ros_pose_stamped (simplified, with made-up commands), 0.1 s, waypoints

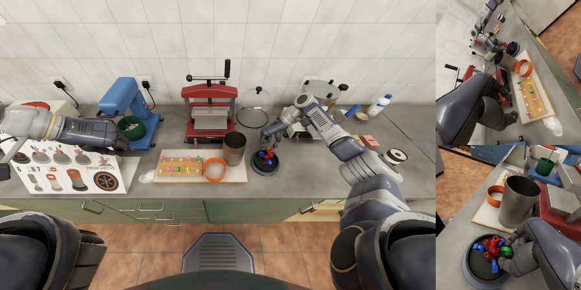R 505 -231 95, -36 -1 -93, 11 99 -5, 14, tips 15 25 124, 15 64 125, 6 43 69, -10 41 62, -21 39 56. L 351 290 291, 24 5 -97, -20 98 0, 12, tips 15 -28 124, 15 -66 125, 7 -43 74, -10 -40 66, -21 -39 59. Base. Head 0 53. Camera 108 0 641, 61 0 -80, 0 -100 0
right_pose: {position: {x: 0.5049, y: -0.2308, z: 0.0948}, orientation: {x: -0.059, y: -0.982, z: 0.014, w: 0.181}}
right_gripper: {position: 0.0136}
right_thumb: {thumb_x: 0.0153, thumb_y: 0.0253, thumb_z: 0.1240}
right_index: {index_x: 0.0153, index_y: 0.0645, index_z: 0.1253}
right_middle: {middle_x: 0.0065, middle_y: 0.0434, middle_z: 0.0688}
right_ring: {ring_x: -0.0097, ring_y: 0.0410, ring_z: 0.0625}
right_little: {little_x: -0.0212, little_y: 0.0390, little_z: 0.0564}
left_pose: {position: {x: 0.3510, y: 0.2901, z: 0.2906}, orientation: {x: -0.100, y: 0.987, z: 0.011, w: 0.124}}
left_gripper: {position: 0.0121}
left_thumb: {thumb_x: 0.0150, thumb_y: -0.0277, thumb_z: 0.1242}
left_index: {index_x: 0.0153, index_y: -0.0662, index_z: 0.1252}
left_middle: {middle_x: 0.0066, middle_y: -0.0434, middle_z: 0.0744}
left_ring: {ring_x: -0.0095, ring_y: -0.0403, ring_z: 0.0658}
left_little: {little_x: -0.0214, little_y: -0.0391, little_z: 0.0594}
base: {forward: 0.0000, left: 0.0000, turn_left: 0.000}
head: {pan: 0.000, tilt: 0.918}

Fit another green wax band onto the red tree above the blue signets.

right_pose: {position: {x: 0.5051, y: -0.2307, z: 0.0957}, orientation: {x: -0.060, y: -0.982, z: 0.014, w: 0.179}}
right_gripper: {position: 0.0124}
right_thumb: {thumb_x: 0.0152, thumb_y: 0.0275, thumb_z: 0.1241}
right_index: {index_x: 0.0149, index_y: 0.0663, index_z: 0.1253}
right_middle: {middle_x: 0.0065, middle_y: 0.0434, middle_z: 0.0719}
right_ring: {ring_x: -0.0097, ring_y: 0.0401, ring_z: 0.0648}
right_little: {little_x: -0.0205, little_y: 0.0386, little_z: 0.0588}
left_pose: {position: {x: 0.3510, y: 0.2902, z: 0.2906}, orientation: {x: -0.101, y: 0.987, z: 0.011, w: 0.121}}
left_gripper: {position: 0.0127}
left_thumb: {thumb_x: 0.0150, thumb_y: -0.0275, thumb_z: 0.1242}
left_index: {index_x: 0.0153, index_y: -0.0660, index_z: 0.1251}
left_middle: {middle_x: 0.0065, middle_y: -0.0433, middle_z: 0.0737}
left_ring: {ring_x: -0.0096, ring_y: -0.0395, ring_z: 0.0653}
left_little: {little_x: -0.0211, little_y: -0.0393, little_z: 0.0587}
base: {forward: 0.0006, left: -0.0002, turn_left: 0.000}
head: {pan: -0.014, tilt: 0.907}
